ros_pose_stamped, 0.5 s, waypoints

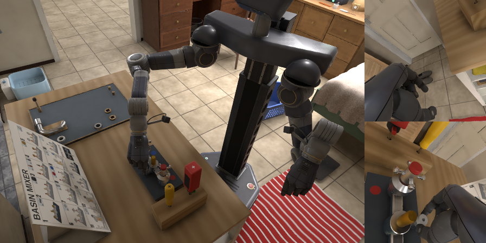R 575 -116 906, 3 0 -100, 72 69 3, 6, tips 15 32 124, 15 60 125, 7 45 63, -10 43 56, -22 42 51. L 346 350 956, 0 0 -100, -100 0 0, 18, tips 15 -24 125, 15 -69 125, 6 -44 74, -10 -40 66, -22 -39 59. Base. Camera 937 320 1693, -58 -43 -70, -62 78 4
right_pose: {position: {x: 0.5749, y: -0.1162, z: 0.9058}, orientation: {x: 0.394, y: 0.919, z: 0.008, w: 0.015}}
right_gripper: {position: 0.0059}
right_thumb: {thumb_x: 0.0149, thumb_y: 0.0319, thumb_z: 0.1236}
right_index: {index_x: 0.0155, index_y: 0.0605, index_z: 0.1254}
right_middle: {middle_x: 0.0067, middle_y: 0.0452, middle_z: 0.0627}
right_ring: {ring_x: -0.0097, ring_y: 0.0430, ring_z: 0.0556}
right_little: {little_x: -0.0220, little_y: 0.0417, little_z: 0.0510}
left_pose: {position: {x: 0.3458, y: 0.3499, z: 0.9559}, orientation: {x: -0.707, y: 0.707, z: -0.001, w: 0.001}}
left_gripper: {position: 0.0176}
left_thumb: {thumb_x: 0.0153, thumb_y: -0.0239, thumb_z: 0.1246}
left_index: {index_x: 0.0153, index_y: -0.0693, index_z: 0.1254}
left_middle: {middle_x: 0.0062, middle_y: -0.0437, middle_z: 0.0743}
left_ring: {ring_x: -0.0100, ring_y: -0.0400, ring_z: 0.0660}
left_little: {little_x: -0.0216, little_y: -0.0389, little_z: 0.0595}
base: {forward: 0.0000, left: 0.0000, turn_left: 0.000}

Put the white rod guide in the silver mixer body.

right_pose: {position: {x: 0.5735, y: -0.1173, z: 0.8960}, orientation: {x: 0.393, y: 0.919, z: 0.009, w: 0.015}}
right_gripper: {position: 0.0000}
right_thumb: {thumb_x: 0.0196, thumb_y: 0.0630, thumb_z: 0.1095}
right_index: {index_x: 0.0215, index_y: 0.0286, index_z: 0.1084}
right_middle: {middle_x: 0.0067, middle_y: 0.0452, middle_z: 0.0626}
right_ring: {ring_x: -0.0098, ring_y: 0.0432, ring_z: 0.0554}
right_little: {little_x: -0.0214, little_y: 0.0410, little_z: 0.0511}
left_pose: {position: {x: 0.3457, y: 0.3498, z: 0.9560}, orientation: {x: -0.707, y: 0.707, z: -0.001, w: 0.001}}
left_gripper: {position: 0.0175}
left_thumb: {thumb_x: 0.0151, thumb_y: -0.0240, thumb_z: 0.1247}
left_index: {index_x: 0.0152, index_y: -0.0685, index_z: 0.1250}
left_middle: {middle_x: 0.0061, middle_y: -0.0430, middle_z: 0.0739}
left_ring: {ring_x: -0.0100, ring_y: -0.0400, ring_z: 0.0659}
left_little: {little_x: -0.0214, little_y: -0.0388, little_z: 0.0595}
base: {forward: 0.0001, left: 0.0001, turn_left: 0.001}
